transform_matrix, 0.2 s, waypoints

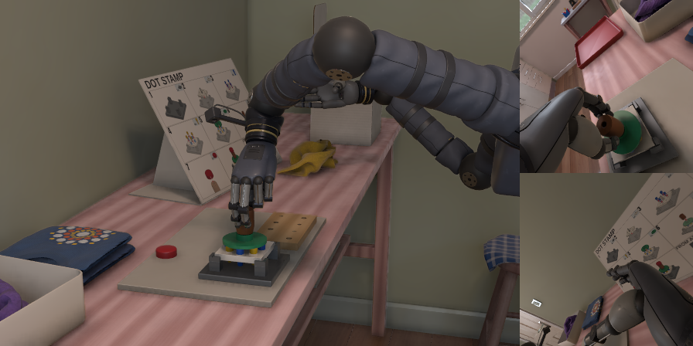R 597 -228 260, 14 99 6, 99 -14 -3, 96, tips 15 -12 123, 21 106 124, 4 106 125, -13 107 122, -28 104 102. L 522 328 113, 0 0 -100, 17 -98 0, 28, tips 15 -24 125, 24 -68 125, 6 -67 125, -10 -40 59, -21 -39 54. Base. Camera -49 1543 562, 39 -88 -26, -91 -41 0
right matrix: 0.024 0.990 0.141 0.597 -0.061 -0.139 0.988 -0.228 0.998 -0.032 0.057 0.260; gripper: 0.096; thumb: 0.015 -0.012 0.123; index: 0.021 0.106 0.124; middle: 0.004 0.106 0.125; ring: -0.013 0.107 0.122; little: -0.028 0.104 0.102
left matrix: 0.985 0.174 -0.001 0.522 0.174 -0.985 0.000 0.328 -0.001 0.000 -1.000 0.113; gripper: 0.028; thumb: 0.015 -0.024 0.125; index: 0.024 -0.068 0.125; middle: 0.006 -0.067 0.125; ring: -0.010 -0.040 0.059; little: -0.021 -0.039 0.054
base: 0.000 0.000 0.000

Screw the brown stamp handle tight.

right matrix: 0.024 0.990 0.142 0.597 -0.059 -0.140 0.988 -0.226 0.998 -0.032 0.055 0.260
left matrix: 0.973 -0.231 -0.001 0.523 -0.231 -0.973 0.001 0.330 -0.001 -0.001 -1.000 0.113; gripper: 0.014; thumb: 0.015 -0.032 0.123; index: 0.024 -0.064 0.124; middle: 0.006 -0.064 0.124; ring: -0.010 -0.041 0.059; little: -0.021 -0.040 0.054
